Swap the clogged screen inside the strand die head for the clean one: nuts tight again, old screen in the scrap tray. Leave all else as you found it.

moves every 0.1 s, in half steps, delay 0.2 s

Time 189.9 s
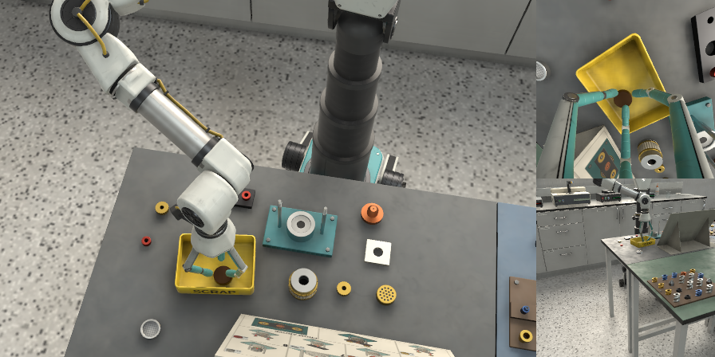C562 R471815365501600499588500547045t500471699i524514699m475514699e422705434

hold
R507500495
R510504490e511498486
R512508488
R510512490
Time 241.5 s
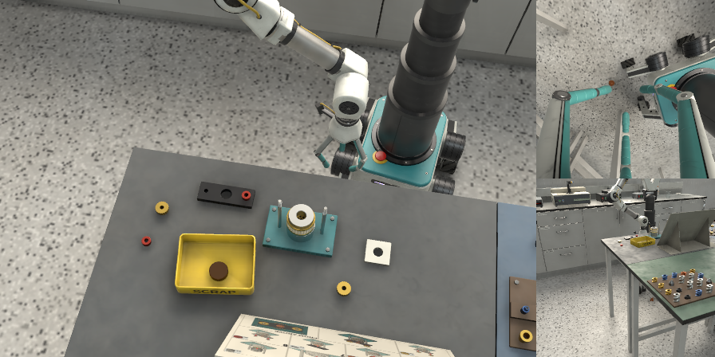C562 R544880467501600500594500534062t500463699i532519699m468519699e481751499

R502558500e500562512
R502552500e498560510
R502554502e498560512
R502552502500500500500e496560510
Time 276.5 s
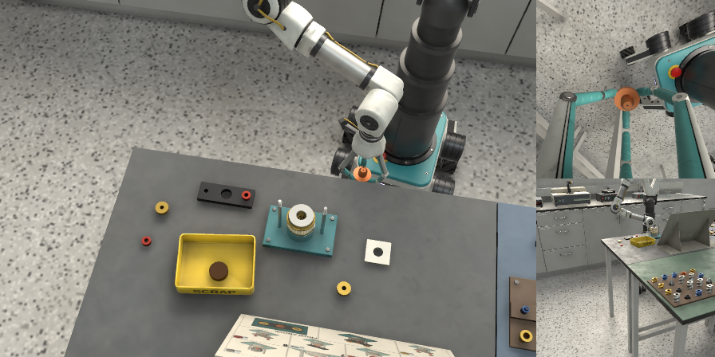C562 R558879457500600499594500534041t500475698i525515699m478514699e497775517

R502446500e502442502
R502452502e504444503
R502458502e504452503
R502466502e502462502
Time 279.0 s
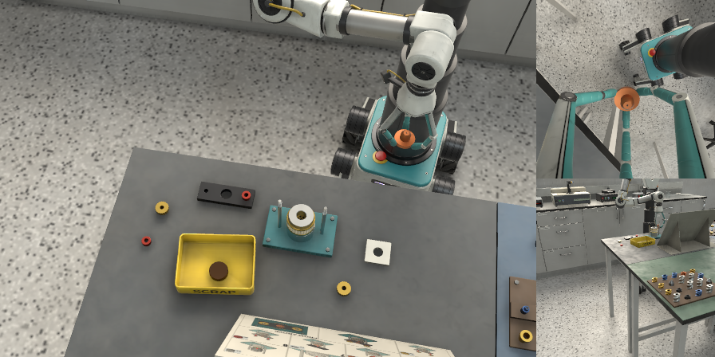C562 R577818446501600499594500533041t500475698i525515699m478514699e505762500

R492380442e446404369
R478384439e432382375
R470388438e428368386
R464398437e430362403
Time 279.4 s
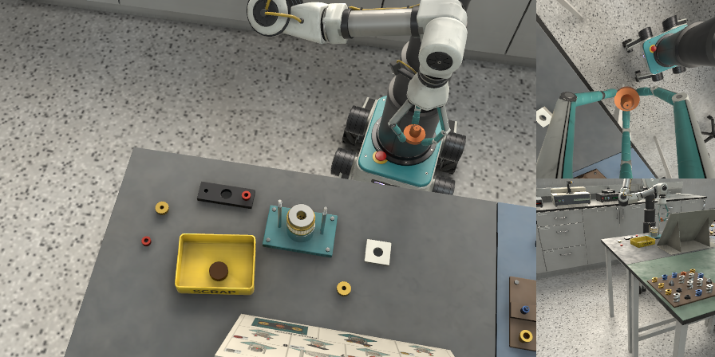C562 R576799437500600499594500534041t500475698i525515699m478514699e499750480

R462410439e434364422
R466428447e445380444
R471444458e456402462
R482464473e471434479
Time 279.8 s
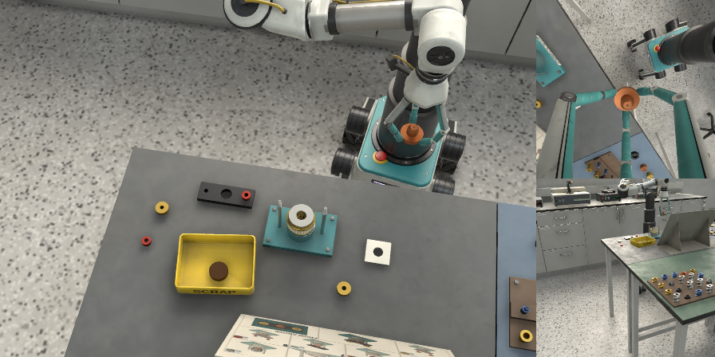C562 R570785427500600499594500534041t500475698i525515699m478514699e489729466

hold
hold
hold
Rt501523493i458480482
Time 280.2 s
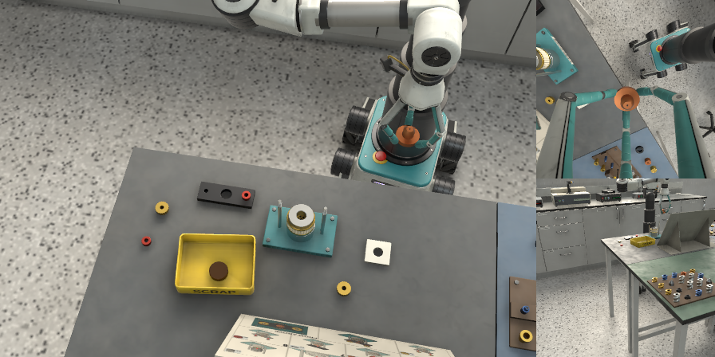C562 R567781424501600500594500534041t500475698i525515699m478514699e486721463

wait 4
R504496503
hold
hold
B502498500
B510493500
B520485499
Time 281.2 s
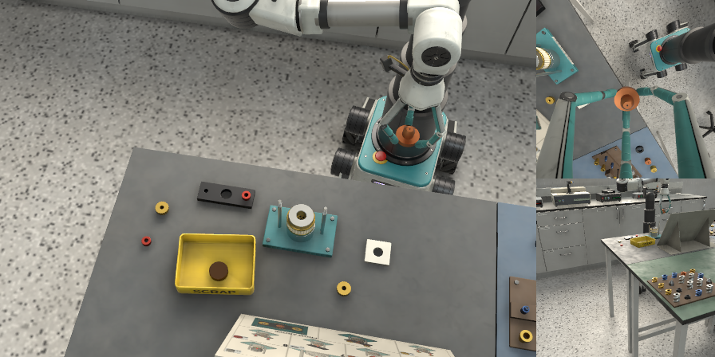C562 R567781423501600500594500534041t500475698i525515699m478514699e485721463

B530477499
B538470499
B546466499
B550463499
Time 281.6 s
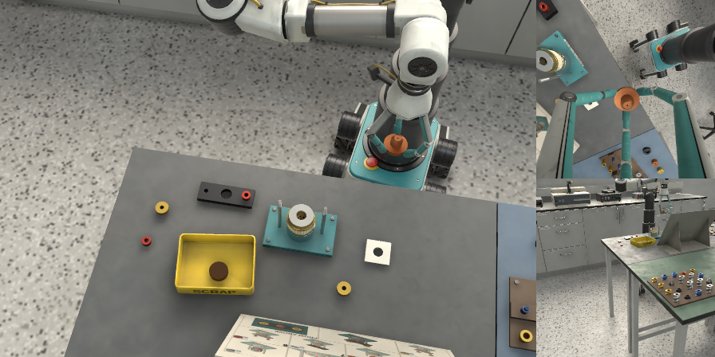C562 R556781415500600500594500533041t500475698i525515699m478514699e473721455

R500498502 B552462499
B551462499
B549464499
B543468499
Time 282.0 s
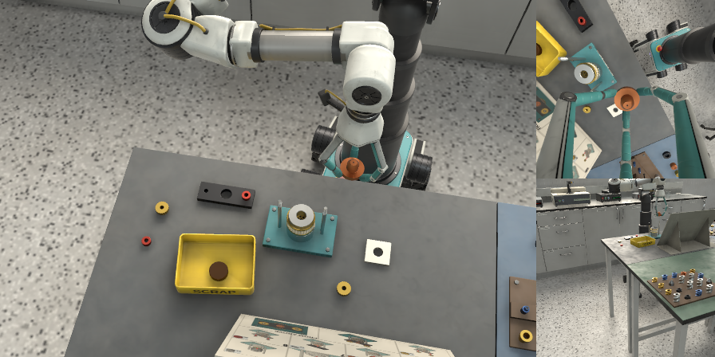C562 R532781400501600500594499533041t500475698i525515699m478514699e450721441

B536473499
B527480499
B517488499
B507495500
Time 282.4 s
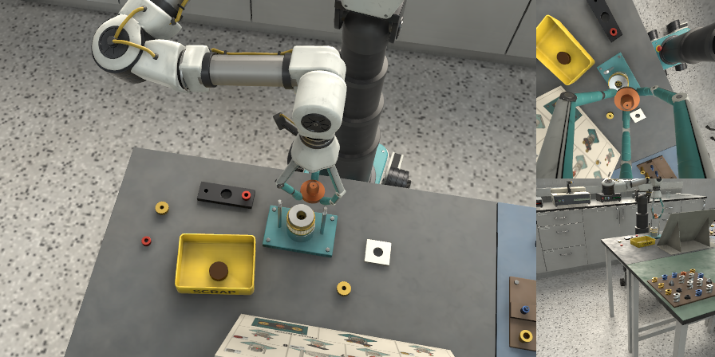C562 R515781390501600500594499533041t500475698i525515699m478514699e435721429

hold
hold
hold
Rt501523494m540481482
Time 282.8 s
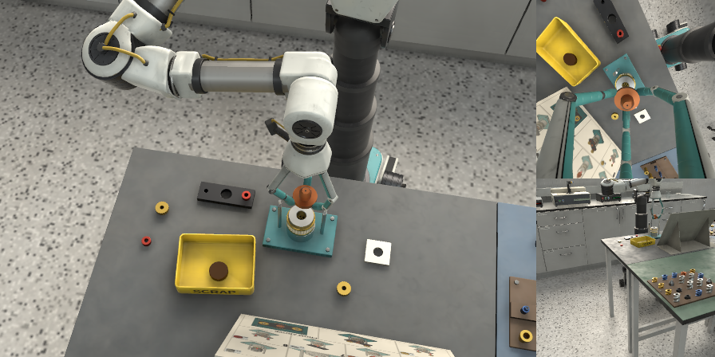C562 R515781388500600500594500533041t500475698i525515699m478514699e434722427

hold
hold
hold
hold
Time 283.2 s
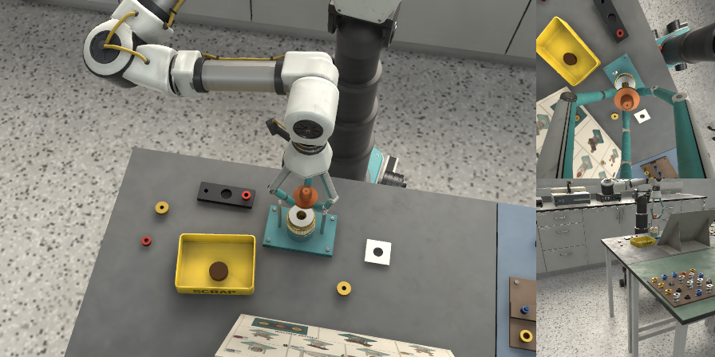C562 R514781388501600500594500533041t500475698i525515699m478514699e433721428

hold
R500502502
R498510502
R496524501
R498536502
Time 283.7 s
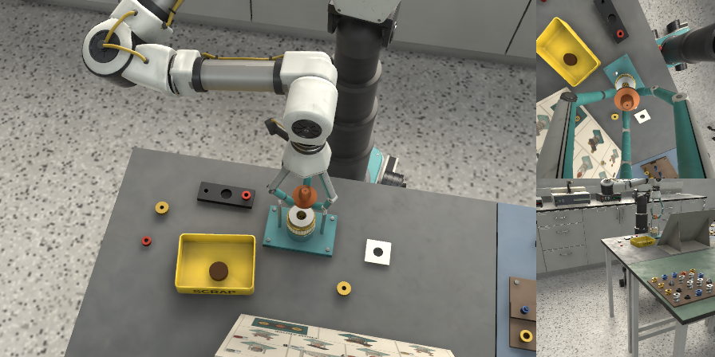C562 R514782388501600500594500533041t500475698i525515699m478514699e432722429

R498546502
R500552502
R502552502
R502548500
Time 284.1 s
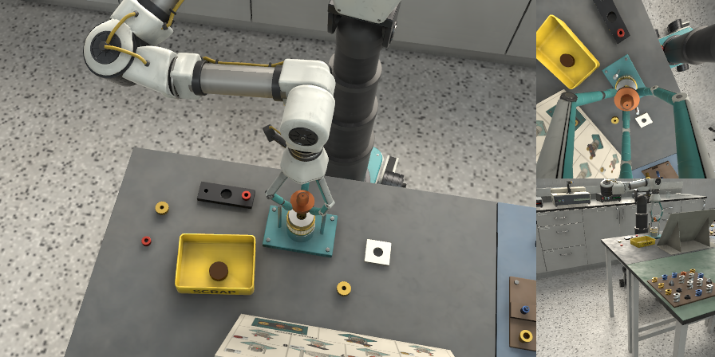C562 R513789389501600500594500533041t500475698i525515699m478514699e432724431

R504538501
R504528503
R504516501
hold
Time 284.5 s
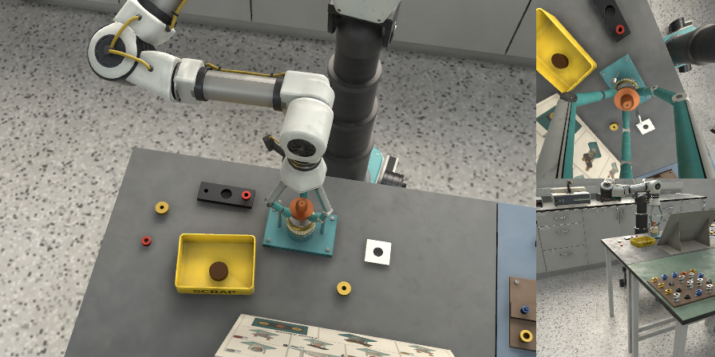C562 R513796388501600500594500533041t500475698i525515699m478514699e433727433

hold
Rt501523493
hold
hold
R502500502
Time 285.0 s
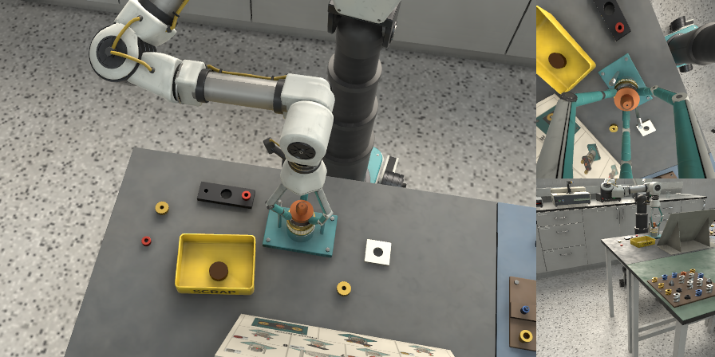C562 R513797388501600500594500533041t500475698i525515699m478514699e433728433

R500502500
R500504500
R500506500
R502506502
R502506502
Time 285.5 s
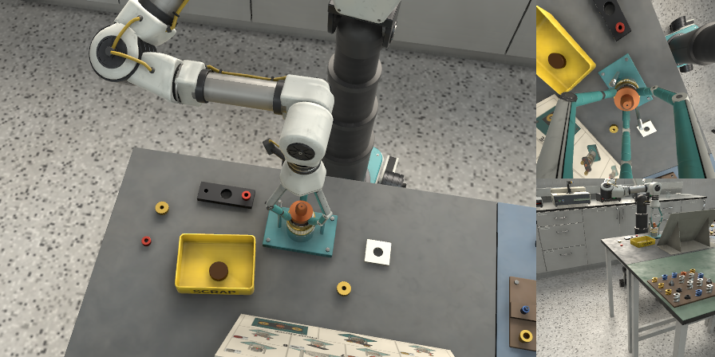C562 R513798388501600500594500533041t500475698i525515699m478514699e433728433

R504506503t501523493
R504504501t501522493
R502504500
hold
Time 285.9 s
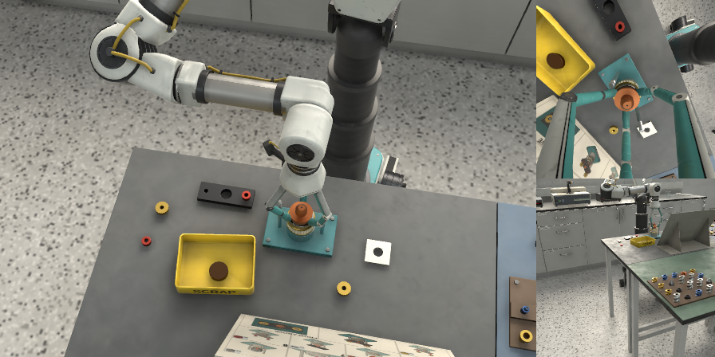C562 R513799388501600500594500533041t500475698i524515699m477514699e433729434

Rt501522493m540482483
Rt501522493
Rt501522493
Rt501522494
R502502502t501517495i468485488m531486488
Rt500506498i489495497m511495497
Rt500499500i501500500m499500500
Rt500499500i501501500m499501500
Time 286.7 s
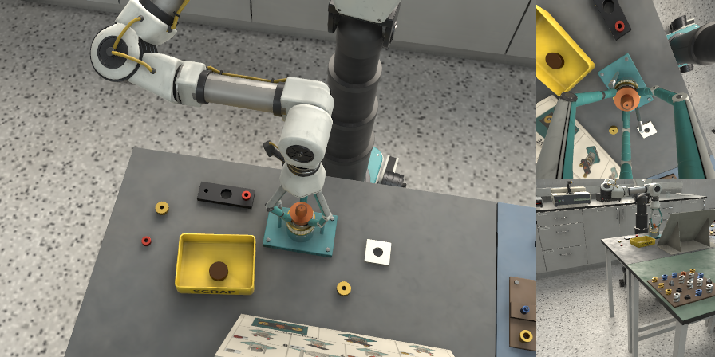C562 R513800388501600500594499533042t500475698i525516699m477514699e433729434

Rt500498500i501501500m499501500
Rt500498500i501501500m499501500
Rt500494500i504502500m495503500
Rt500491501i507503500m492504500
Ri505502500
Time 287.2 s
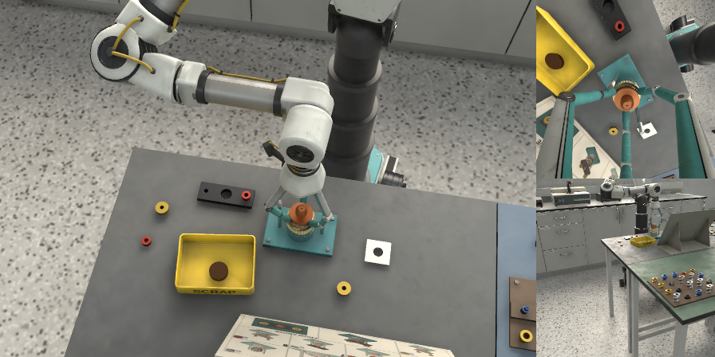C562 R513800389501600500594499533050t500471698i528517699m473517699e433729434

Ri502500500m497501500
R502494500t500498500
R502482500
R502464500m500499500
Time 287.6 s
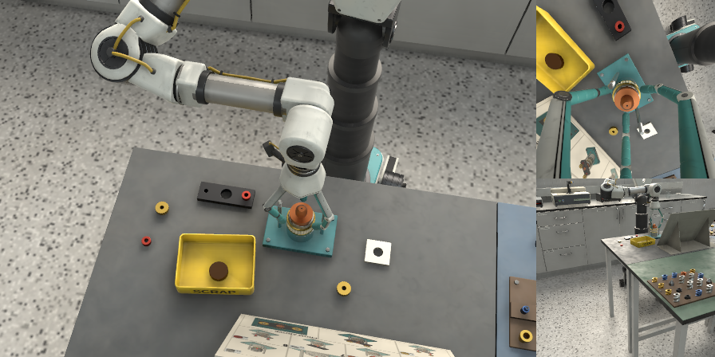C562 R513800389501600500594500533062t500463699i532519699m467520699e433729434

R502444500
R499432504500498500500t500497500i503502500m497501500
R486428512500486500500t500491500i508504500m493504500
R468434523500474500500t500488500i511506500m489506500
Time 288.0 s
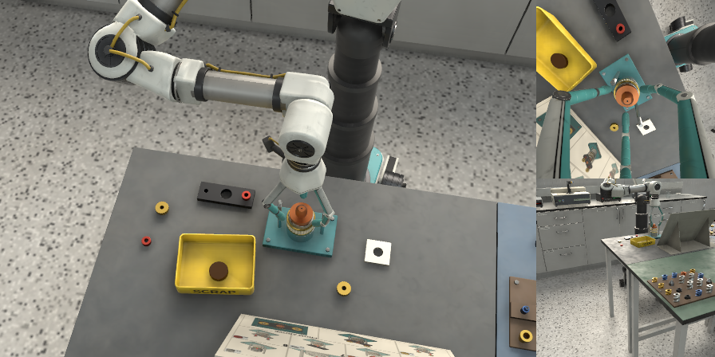C562 R513793388501600500594499533063t500462699i533519699m467519699e432726433

R444452539500462500500m492505500
R426470550500454500500
R417490557500450502500
R413504558500450502500
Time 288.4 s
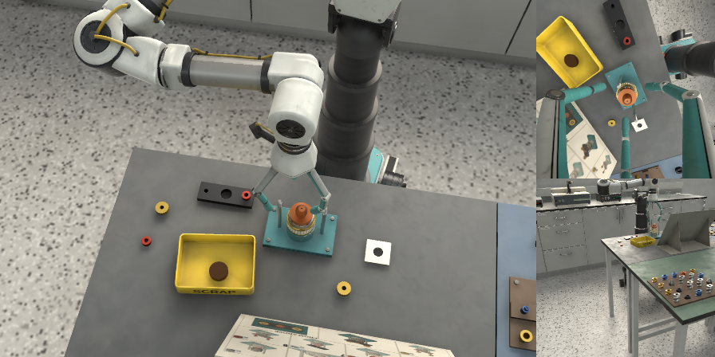C562 R505785393501600499587499549087t500450699i543525699m457525699e425720437

R413518558502450502500
R415528558502450500500
R417540555502448500500
R422550553500448500500
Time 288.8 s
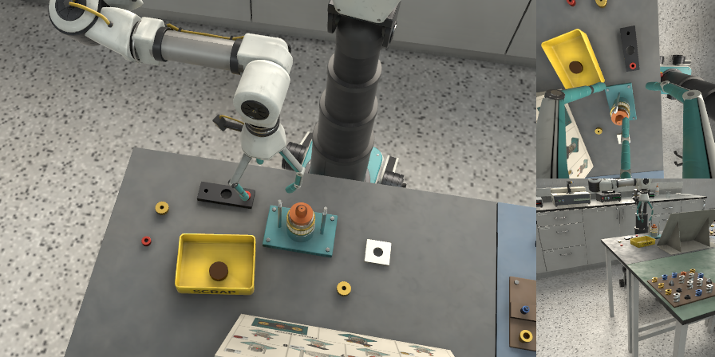C562 R491787402501600499571500571087t500450699i543525699m457525699e414715451

R429562548500448502500
R438572544500448502500
R449582538500450502500
R458590529500450500500
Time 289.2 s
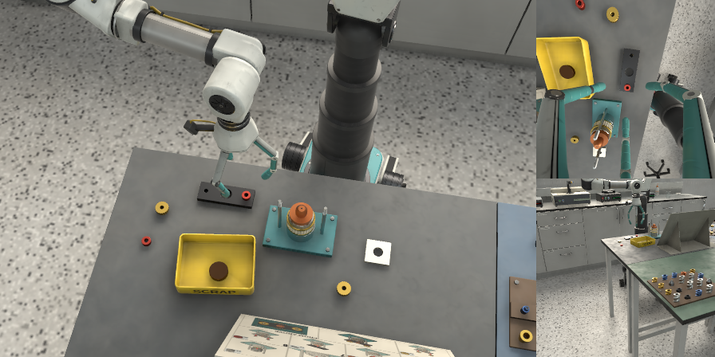C562 R479796410501600500548500588087t500450699i543525699m457525699e408712466

R472586520498454500500
R484578511498460500500
R495554507
R499530504
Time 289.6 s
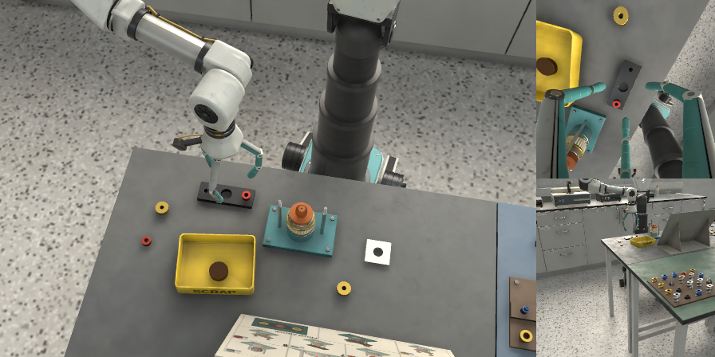C562 R473810413501600500525500597087t500450699i543525699m457525699e408714472

hold
R502502502500498502500
hold
hold
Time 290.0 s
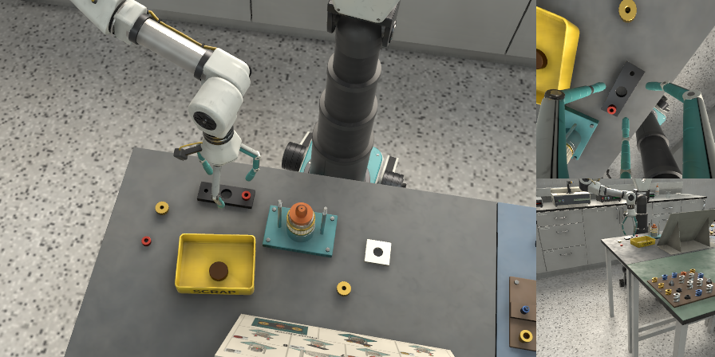C562 R473814414501600500519500598087t500450699i543525699m457525699e408715472

R502498500500500500500
hold
hold
hold
R504504499500498500500
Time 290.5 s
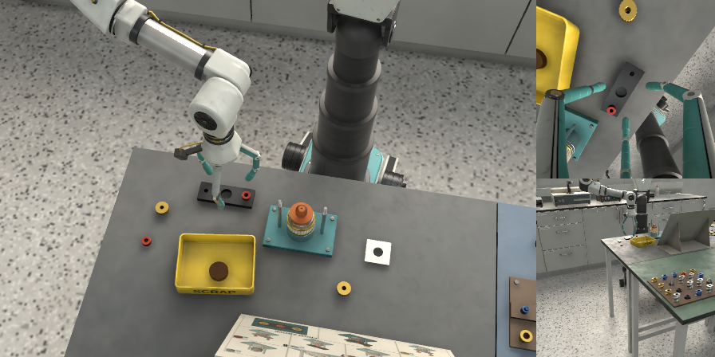C562 R473814414501600500519500598087t500450699i543525699m457525699e408715472

R506510499
R506526499
R504536499500498500500
R504534501
R504524501
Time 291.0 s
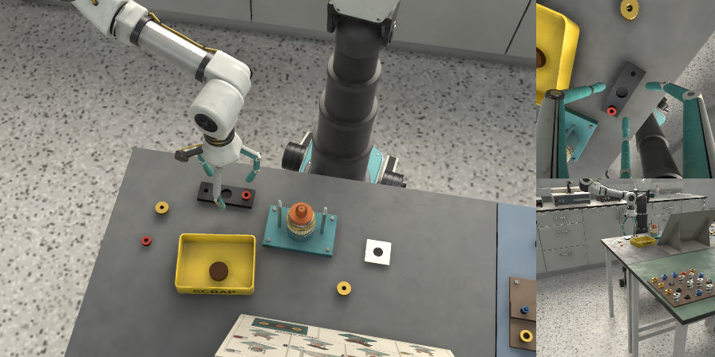C562 R473816413501600500518500598087t500450699i543525699m457525699e409717472

hold
R502506500
hold
R502500500t500503500i497499500m502498500
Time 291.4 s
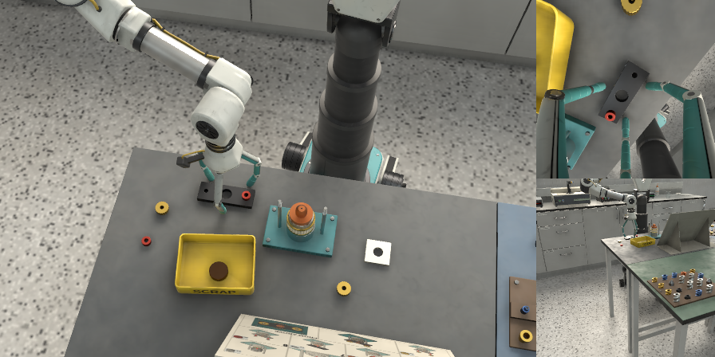C562 R474820413501600500517500599087t500450699i543525699m457525699e410718471

Rt500509500i493496500m507496500
Rt500512500i490494500m510494500
Rt500512500i490494500m510494500
Rt500512500i490494500m510494500
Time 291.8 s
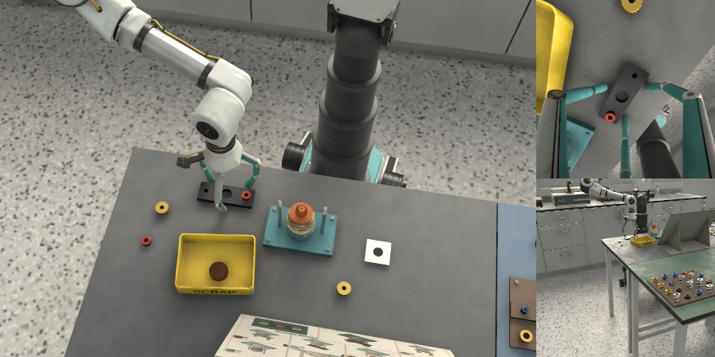C562 R473821413501600500517500599073t500458699i538522699m463521699e410718471

Rt500504500i490494500m509495500
Rt500501500i500499500m501499500
Rt500515496i486490496m516489495
Rt500531491i469481489m532479488
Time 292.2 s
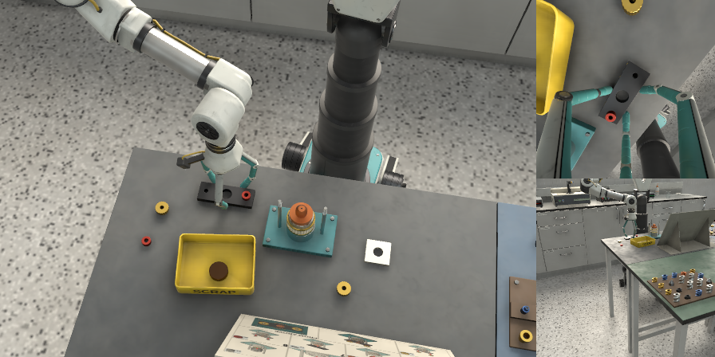C562 R474821413501600500517500599057t500464700i530518699m471518700e410718471

Rt500541486i457473482m543472481
Rt500541486i469474486m530472485
Rt500542486i484471490m517469489
Rt500536490i501475497m501472496
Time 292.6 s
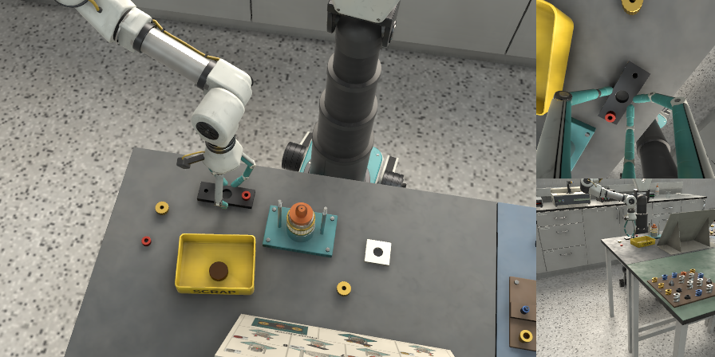C562 R474821413501600500517500599032t500466699i506516693m495516694e410718471

Rt500530492i510478500m492475499
Rt500526494i514481501m489479500
Rt500522496i514486502m487484501
R502498500t500520496i513489501m486488501
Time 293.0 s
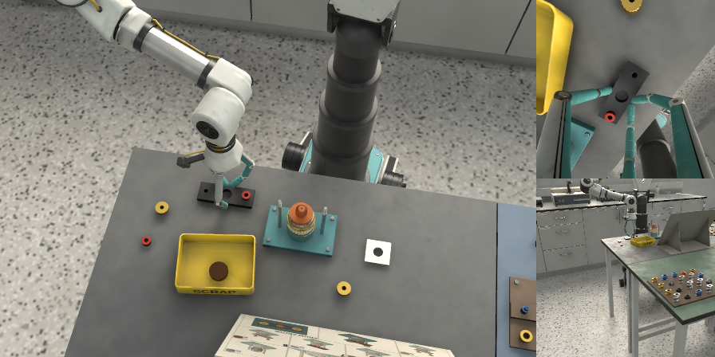C562 R474821413501600500517500599034t500464699i510515695m493515695e410718471

Rt500522496i508488500m490486500
Rt500528493i502481497m497480497
Rt500544485i489474492m510472492
R502496500t500547484i486472491m513470491
R502494500t500539488i488472492m511470491
R502488500i490472492m509470491
R502484500t500537489i494473494m505470493
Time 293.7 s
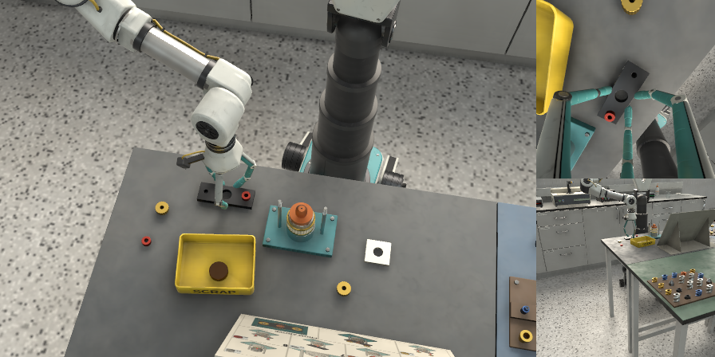C562 R474821413501600500517500599039t500464699i517514697m485514697e410718471

R504480501i495473493m504472493
R504480501
R504482503t500540488i494473493m506472493
R502482502t500541487i493471492m508470492
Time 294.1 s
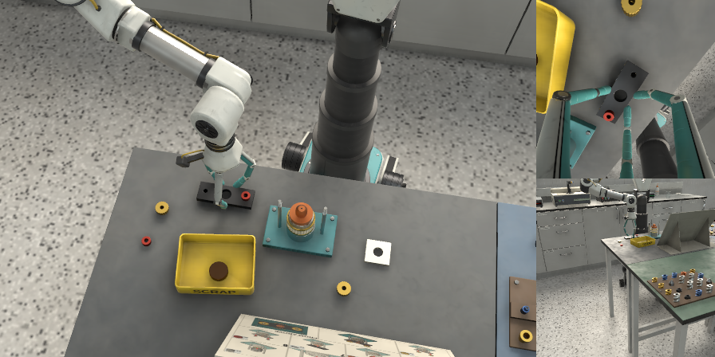C562 R474819413501600500517500599040t500463699i516513697m485513697e409717471

hold
R502490500
Rt500543487i491472492
Ri491471491m508469491
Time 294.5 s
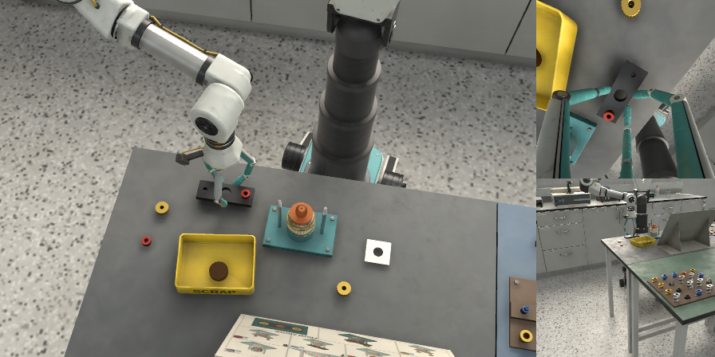C562 R473817413501600500517500599039t500462699i517512697m485512697e409717472

Rt500544486
Rm508470491
R502492500
R501478496
R499460492
R497436483
R496418475e485458491
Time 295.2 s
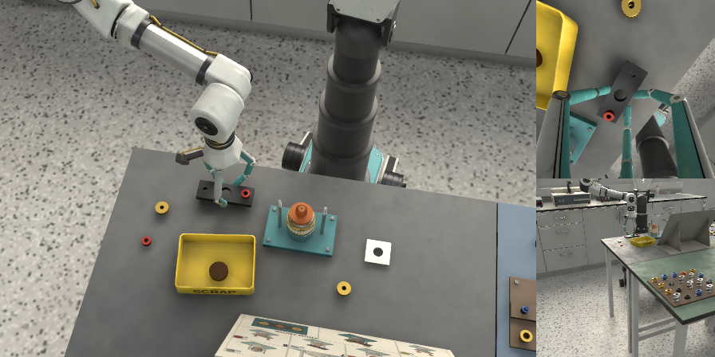C562 R473816413501600500517500599039t500462699i517512697m485512697e409716471

R497404469
R500398464
R507396459
R516396454
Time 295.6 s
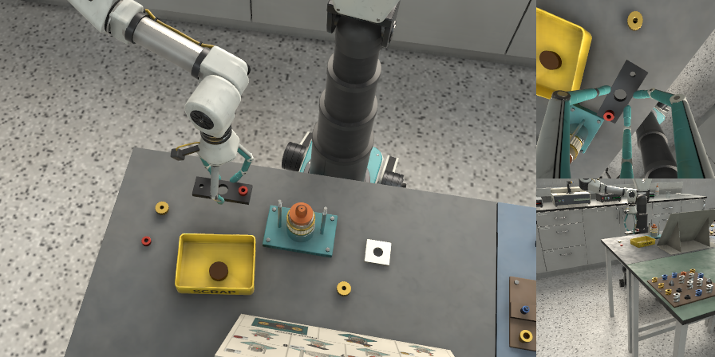C562 R472804409501600500517500599039t500462699i517512697m485512697e407710469

R531402449
R546412447500502502500
R566428449
R582446451
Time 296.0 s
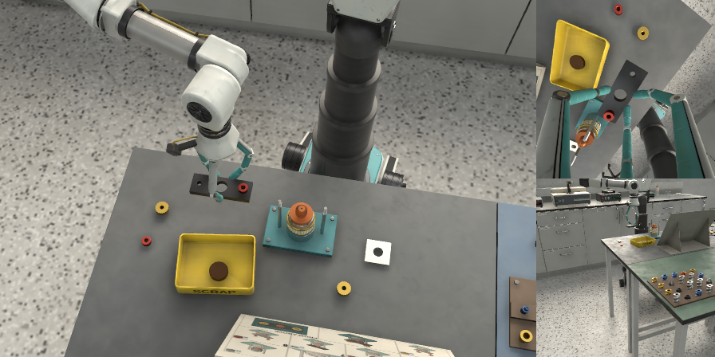C562 R475789401501600500517500599039t500462699i517512697m485512697e407706461

R596466460
R607482470
R611494479
R612502489e556524420
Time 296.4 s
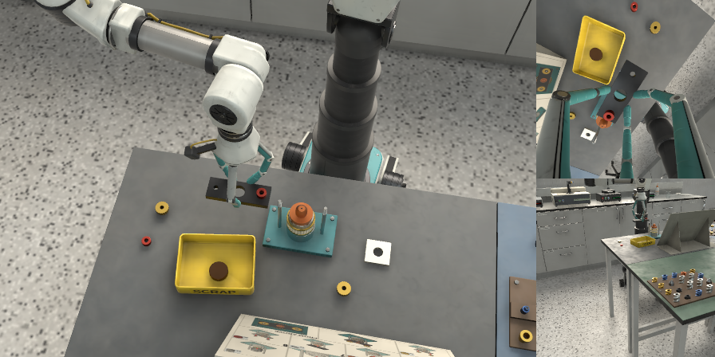C562 R487782394500600500518500598039t500462699i517512697m485512697e414707445

R608508496e557526429
R601510501e555526439
R586510505e549526452
R568508506498500498500e538520466
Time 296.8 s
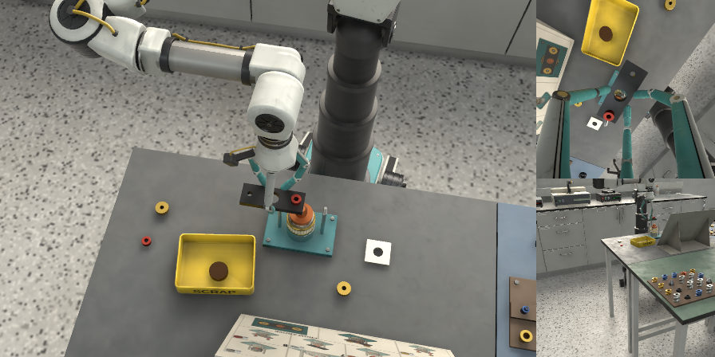C562 R504783392500600500518500598039t500462699i517512697m485512697e424712432

R544504504i491472492m507470492
hold
hold
hold
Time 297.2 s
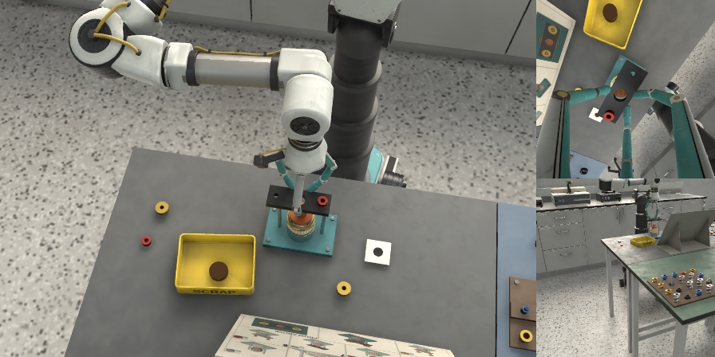C562 R514784392501600500518500598039t500462699i517512697m485513697e429715427

hold
R504498503t500543486i492472492m506471492
R504502503
R504504503
hold
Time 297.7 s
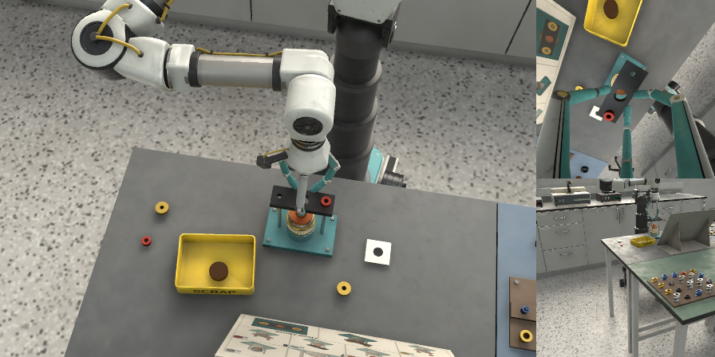C562 R514785392501600499518500598039t500462699i517512697m485513697e429715427

R502500500
hold
hold
hold
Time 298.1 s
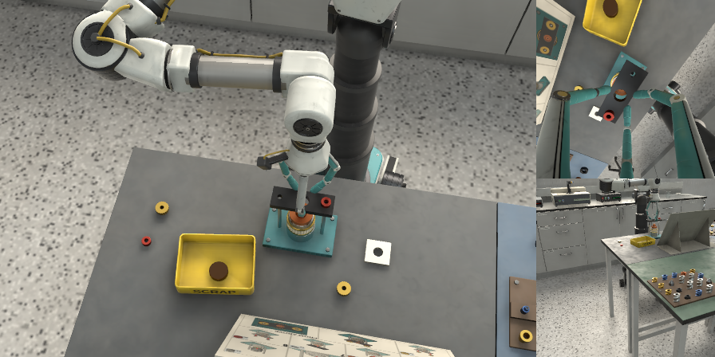C562 R514786392501600500518500598039t500462699i517512697m485513697e430715427

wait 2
R504498501
R504500501500500502500
R504504501
R502504500
R502506502
R502506502
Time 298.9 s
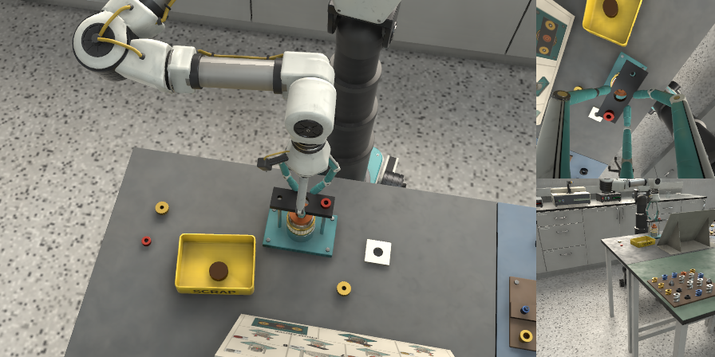C562 R514787392501600500518500598039t500462699i517512697m485513697e430716427

R504508503
R504508501
R504508501
R504508501
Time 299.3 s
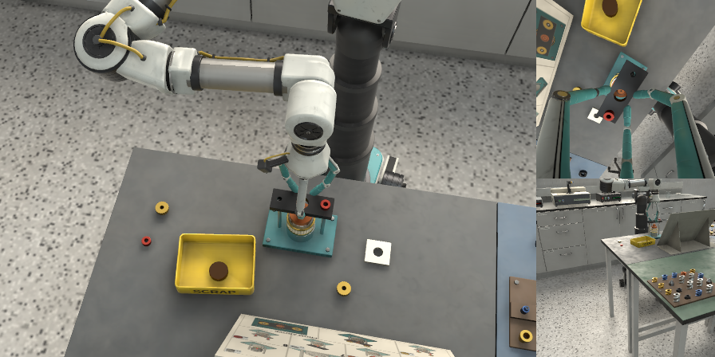C562 R514789392500600500518500598039t500462699i517512697m485513697e430717428

R502508502
R502506502
R502504502
hold
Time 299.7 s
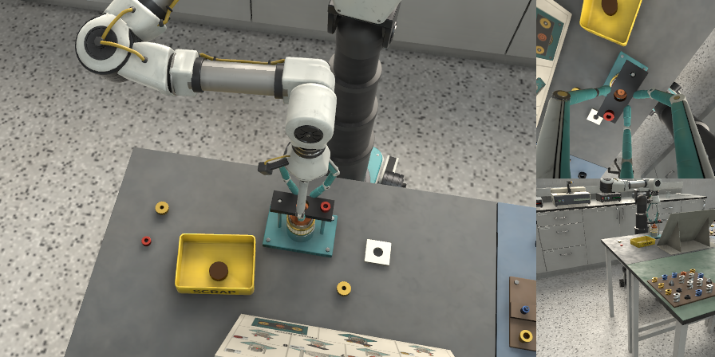C562 R514791392500600500518500598039t500462699i517512697m485513697e430718428

hold
hold
R504496501
hold
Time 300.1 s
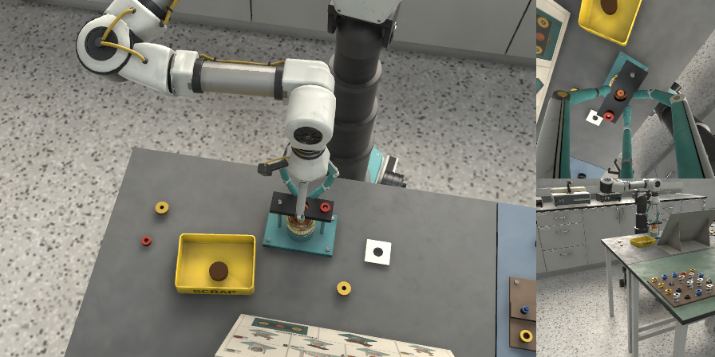C562 R515792392500600500518500598039t500462699i517512697m485513697e430718428

hold
R502498500
R502502502
R502504502
R502506502
R502506500
R502508500
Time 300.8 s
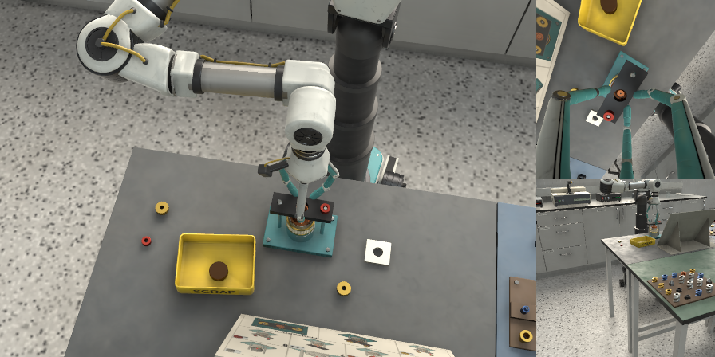C562 R514793392500600500518500598039t500462699i517512697m485513697e430719428

R502508500
R504508501
R504508503
R504506503
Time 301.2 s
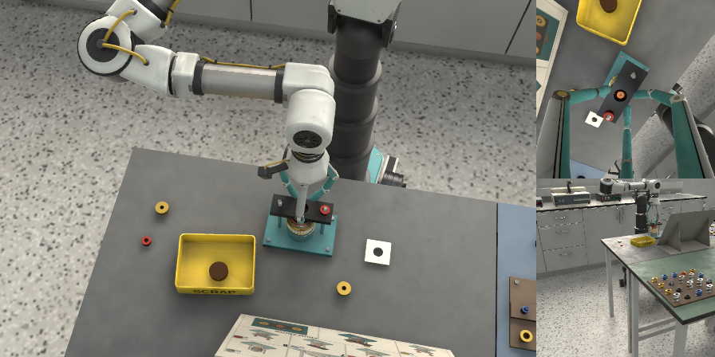C562 R514794392501600500518500598039t500462699i517512697m485513697e431719429

R502506502
R502504500
R502502500
R504500501
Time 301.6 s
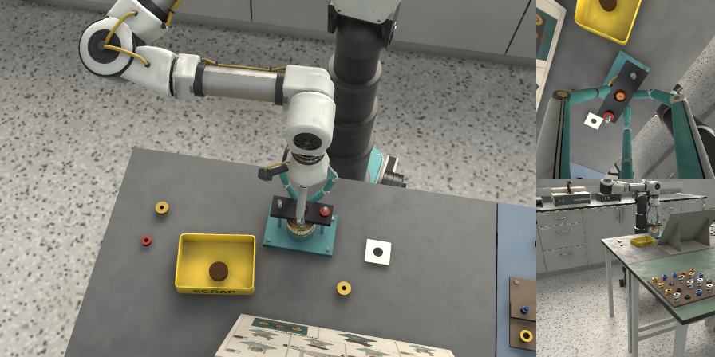C562 R514796392500600500518500598039t500462699i517512697m485513697e431720429

hold
hold
R502500502t500523495i493490497m505489497
Rt500501500i500500501m500500501
